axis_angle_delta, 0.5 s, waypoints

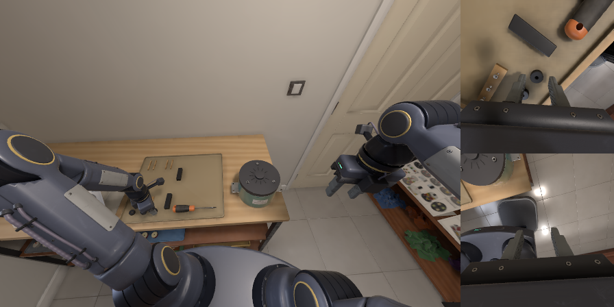R 282 -262 1223, 0 0 -100, 0 -100 0, 48. L 302 396 901, 0 0 -100, -77 -64 0, 39. Base. Camera 50 9 1592, 67 7 -74, 11 -99 0

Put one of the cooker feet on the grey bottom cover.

right position: 0.0 0.0 0.0
left position: -0.1 0.3 -2.2
base: 0.0 0.0 0.0
